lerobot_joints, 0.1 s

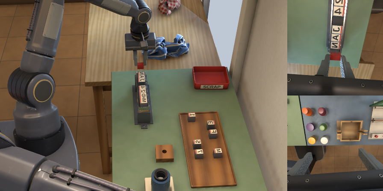R joints 29 2 2 86 -18 83 -26, 347 -459 1128, 0 0 -100, 0 -100 0, 110. L joints 42 28 15 91 -30 55 -108, 429 462 916, 0 0 -100, -100 8 0, 24. Torso joints 521. Base. Camera 271 -749 1912, 10 71 -69, 99 -14 0
{"right_j1.pos": 28.9, "right_j2.pos": 1.6, "right_j3.pos": 1.7, "right_j4.pos": 86.2, "right_j5.pos": -17.9, "right_j6.pos": 83.3, "right_j7.pos": -26.5, "right_grip.pos": 100, "left_j1.pos": 41.7, "left_j2.pos": 27.8, "left_j3.pos": 14.6, "left_j4.pos": 91.1, "left_j5.pos": -29.5, "left_j6.pos": 55.3, "left_j7.pos": -108.2, "left_grip.pos": 22, "t1.pos": 521.4, "forward.pos": 0.0, "left.pos": 0.0, "turn_left.pos": 0.0}

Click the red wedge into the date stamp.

{"right_j1.pos": 28.9, "right_j2.pos": 1.5, "right_j3.pos": 1.7, "right_j4.pos": 86.2, "right_j5.pos": -17.9, "right_j6.pos": 83.2, "right_j7.pos": -26.5, "right_grip.pos": 100, "left_j1.pos": 41.6, "left_j2.pos": 27.8, "left_j3.pos": 14.6, "left_j4.pos": 91.1, "left_j5.pos": -29.6, "left_j6.pos": 55.3, "left_j7.pos": -108.0, "left_grip.pos": 12, "t1.pos": 521.4, "forward.pos": 0.0, "left.pos": 0.0, "turn_left.pos": 0.0}
